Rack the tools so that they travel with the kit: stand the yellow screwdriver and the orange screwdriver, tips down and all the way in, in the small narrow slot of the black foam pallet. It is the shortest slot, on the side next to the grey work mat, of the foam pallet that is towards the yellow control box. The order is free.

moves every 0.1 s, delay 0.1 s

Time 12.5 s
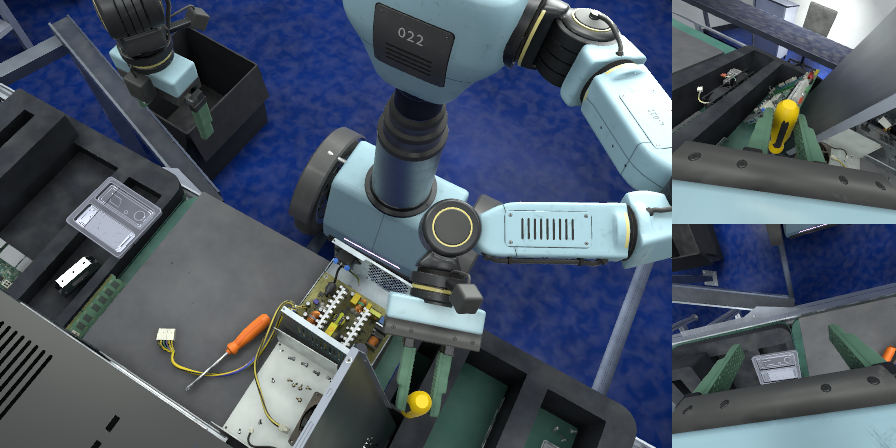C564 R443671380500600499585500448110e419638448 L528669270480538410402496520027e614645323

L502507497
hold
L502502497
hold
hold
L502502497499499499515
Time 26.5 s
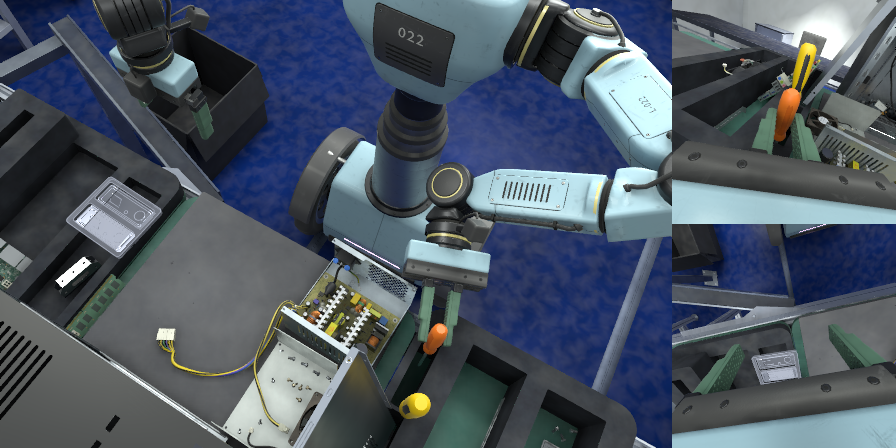C564 R443672379500600499585500448110e419638448 L537683294480521404402497520021e609634325

L500503500e497498500
hold
L500502500501500500500
hold
hold
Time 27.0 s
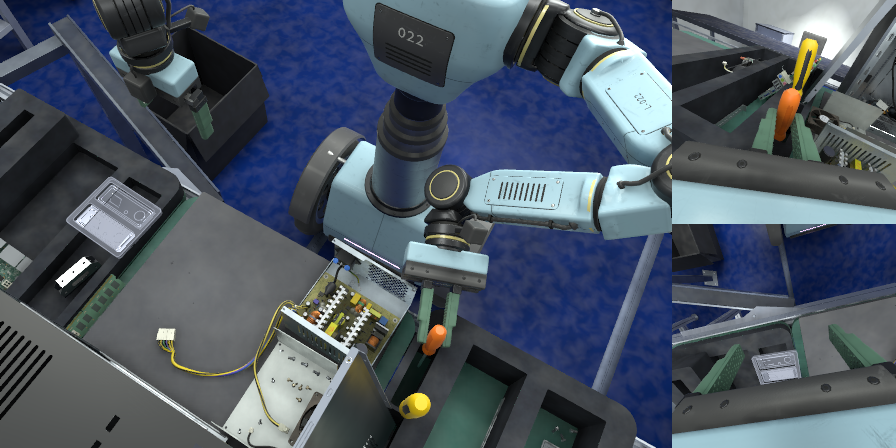C564 R443671379500600499586500448110e419638448 L537684294480520404402497519021e608634325

L500502500501500500525
hold
hold
hold
L501500501
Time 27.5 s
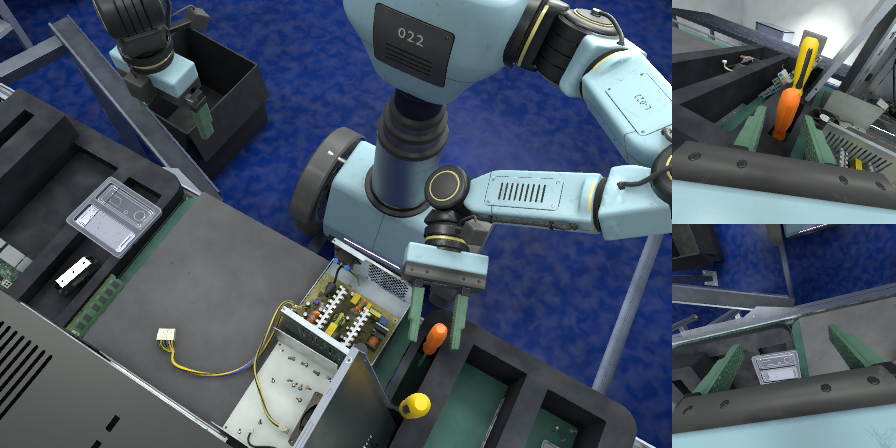C564 R443671379500600499585500448110e419638448 L537684294480521404402497519046e608634325

L501499504
L502496509
L502493514
L503488517500500500534
L503482519
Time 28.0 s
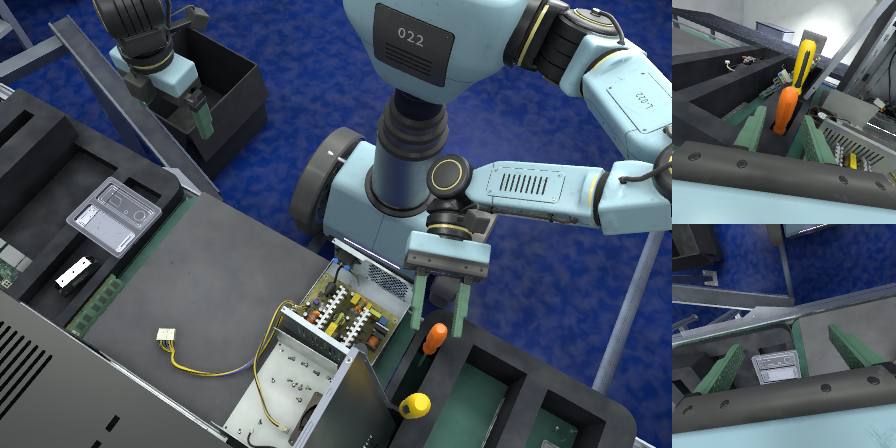C564 R443671379500600499585500448110e419638448 L538682298480521404402497519046e608633325

L504475517e502484507
L503470514
L502468511
L502470509
L502475507
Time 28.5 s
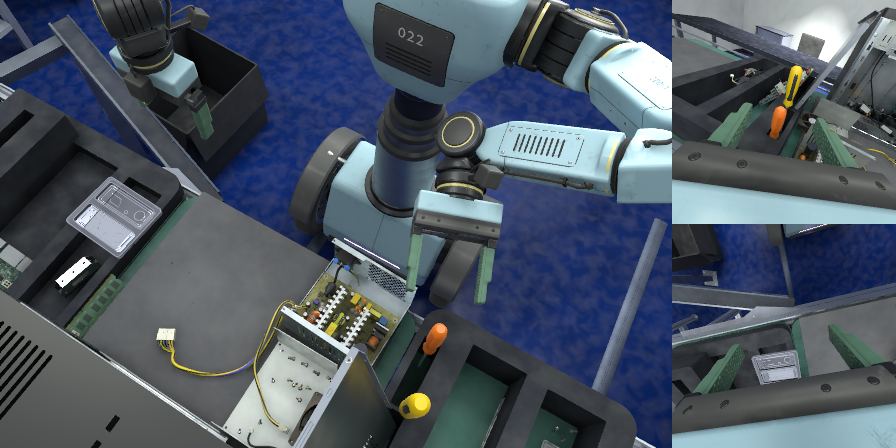C564 R443671379500600499585500448110e419638448 L540667306480521404402497520080e611626328

L501483505e504489506
L500491502
hold
hold
L500500500
